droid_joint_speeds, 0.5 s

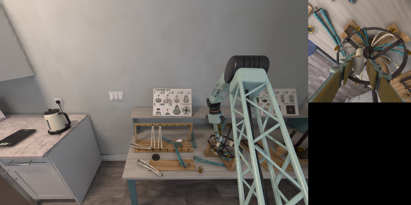R joints 20 51 85 -23 57 134, 773 -390 199, -28 -24 -93, 65 -76 0, 42. Torso joints 166. Base. Camera 72 209 881, 91 -1 -42, -1 -100 0

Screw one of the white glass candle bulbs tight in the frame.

[-0.01, -0.22, 0.56, -0.60, -0.80, -0.90, 0.76, 0.000, 0.000, 0.000, 0.000]
